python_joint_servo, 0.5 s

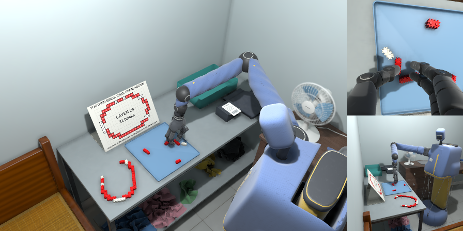R joints 102 44 -108 115 -71 4 85, 695 -186 828, 2 11 -99, 25 96 12, 23, tips 0 -24 177, 15 22 178, -15 22 178. Torso joints 595. Base. Camera -61 921 2320, 41 -59 -69, -80 -60 3
arm.servo_j([1.778, 0.762, -1.889, 2.007, -1.236, 0.072, 1.490])
arm.gripper.move(0.023)
arm.move_thumb(0.000, -0.024, 0.177)
arm.move_index(0.015, 0.022, 0.178)
arm.move_middle(-0.015, 0.022, 0.178)
torso.move(0.595)
base.move(0.000, 0.000, 0.000)

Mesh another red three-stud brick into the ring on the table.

arm.servo_j([1.861, 0.725, -1.982, 2.006, -1.251, 0.111, 1.511])
arm.move_thumb(0.000, -0.023, 0.177)
arm.move_middle(-0.015, 0.023, 0.178)
